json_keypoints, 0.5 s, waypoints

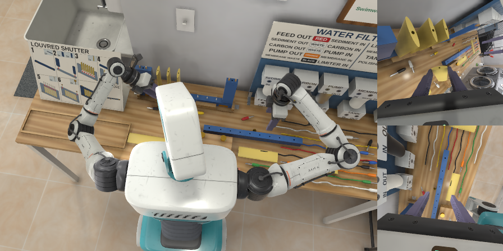R 360 -330 987, 0 0 -100, -100 4 0, 70. L 443 103 961, -7 -69 -72, -25 -68 69, 49. Base. Camera -210 -33 2106, 42 2 -91, 7 -100 0
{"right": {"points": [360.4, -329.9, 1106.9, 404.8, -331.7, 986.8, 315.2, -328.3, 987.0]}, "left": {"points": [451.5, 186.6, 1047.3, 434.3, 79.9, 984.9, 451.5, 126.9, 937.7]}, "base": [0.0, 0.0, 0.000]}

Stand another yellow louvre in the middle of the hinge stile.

{"right": {"points": [360.4, -330.2, 1106.8, 404.8, -331.8, 986.7, 315.2, -328.4, 987.0]}, "left": {"points": [464.9, 149.3, 1082.4, 433.8, 55.9, 1008.0, 479.4, 79.5, 981.7]}}
